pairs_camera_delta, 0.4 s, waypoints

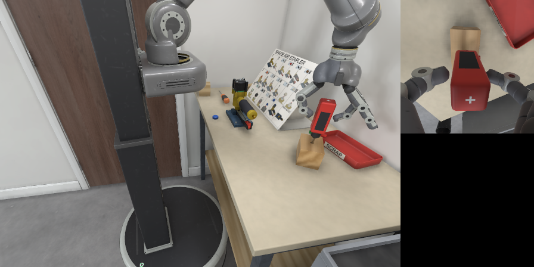R 387 -54 629, 4 84 54, 91 19 -37, 54, tips 0 -39 163, 30 122 159, 0 38 165, -30 120 161. Base. Camera 1295, -1 -84 -54

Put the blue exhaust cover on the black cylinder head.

position x=+0 y=-4 z=-3 grip=-1 thumb thumb_x=+0 thumb_y=+0 thumb_z=+0 index index_x=+0 index_y=+2 index_z=-2 middle middle_x=+0 middle_y=+0 middle_z=+0 ring ring_x=+0 ring_y=+4 ring_z=-4 | base forward=+0 left=+0 turn_left=+0.0
